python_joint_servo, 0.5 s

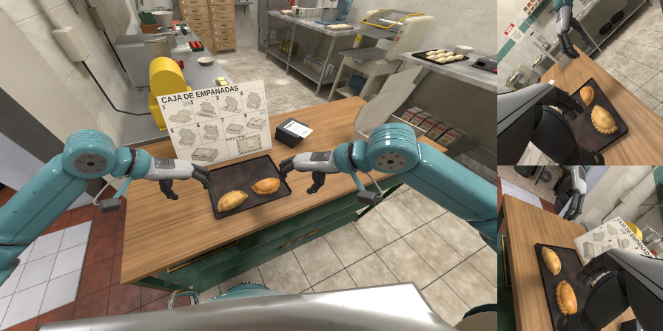R joints 34 58 -33 136 68 -67 5, 370 -164 172, 6 8 -99, 57 81 10, 63, tips 15 8 124, 21 86 126, 4 86 125. L joints 38 47 -34 128 73 -75 -12, 380 133 164, 4 -7 -100, -34 94 -8, 69, tips 15 -5 124, 21 -89 125, 4 -89 125. Torso joints 385. Base. Camera 121 -7 557, 65 -6 -76, -9 -100 0
right.servo_j([0.596, 1.013, -0.567, 2.373, 1.185, -1.178, 0.079])
right.gripper.move(0.063)
right.move_thumb(0.015, 0.008, 0.124)
right.move_index(0.021, 0.086, 0.126)
right.move_middle(0.004, 0.086, 0.125)
left.servo_j([0.671, 0.816, -0.602, 2.227, 1.281, -1.314, -0.213])
left.gripper.move(0.069)
left.move_thumb(0.015, -0.005, 0.124)
left.move_index(0.021, -0.089, 0.125)
left.move_middle(0.004, -0.089, 0.125)
torso.move(0.385)
base.move(0.000, 0.000, 0.000)

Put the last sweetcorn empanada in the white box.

right.servo_j([0.595, 1.014, -0.567, 2.373, 1.186, -1.177, 0.079])
left.servo_j([0.978, 0.462, -0.852, 1.716, 1.530, -1.575, -0.945])
left.gripper.move(0.070)
left.move_thumb(0.015, -0.004, 0.124)
left.move_index(0.021, -0.090, 0.125)
left.move_middle(0.004, -0.090, 0.125)
